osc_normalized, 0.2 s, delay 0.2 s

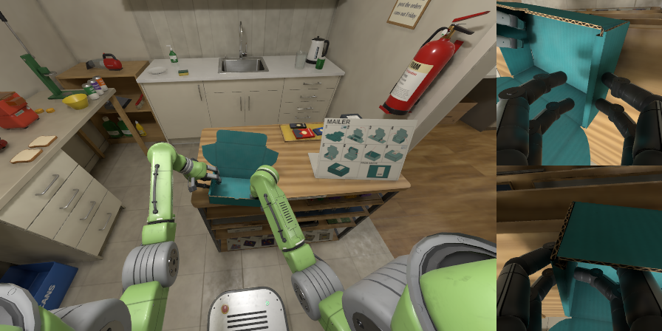R 521 -104 889, 38 -4 -92, 5 100 -3, 3, tips 19 -16 145, 18 3 140, -18 -1 138, -18 -20 147. L 559 99 964, 18 -50 -85, 7 86 -50, 39, tips 19 33 146, 18 -22 146, -18 -13 145, -18 29 146. Base. Head -6 48. Camera 111 -8 1550, 66 -7 -75, -10 -99 0

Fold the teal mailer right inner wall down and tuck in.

[0.000, 0.000, 0.000, 0.000, 0.000, 0.000, 1.00, 0.000, -0.006, 0.006, 0.000, -0.004, -0.006, 0.000, 0.000, 0.000, 0.000, -0.002, 0.006, 0.000, 0.000, 0.000, 0.000, 0.000, 0.000, 0.22, 0.000, 0.000, 0.000, 0.000, 0.000, 0.000, 0.000, 0.000, 0.000, 0.000, 0.000, 0.000, 0.000, 0.000, 0.000, 0.000, 0.000]
